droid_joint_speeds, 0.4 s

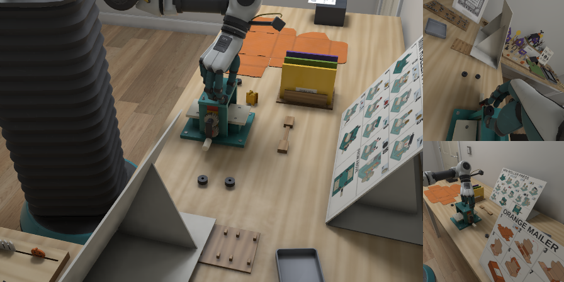R joints 56 8 33 -28 -107 117, 543 -411 141, 0 1 -100, -62 -78 -1, 23, tips 15 27 124, 23 65 125, 6 66 125, -10 40 66, -22 39 60. Torso joints 428. Base. Camera 521 -1348 720, -1 79 -61, 100 0 -1

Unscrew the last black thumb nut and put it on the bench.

[-0.17, -0.01, 0.26, -0.07, 0.06, -0.29, 0.85, -0.001, 0.007, 0.000, 0.000, -0.010, 0.002, 0.000, -0.014, 0.000, 0.000, 0.000, 0.000, 0.000, 0.000, 0.000, 0.000, 0.000, 0.000, 0.000]
